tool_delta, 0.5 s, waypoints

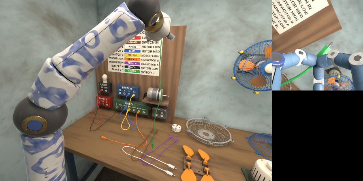R 106 -61 548, 36 9 93, 82 -51 -27, 1, tips 0 -9 133, 6 3 130, -8 6 134. Base. Camera 547, 1 33 94, 100 -2 0

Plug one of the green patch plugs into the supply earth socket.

R500500500500500500499t500505496i496498497m508493493 B500500500
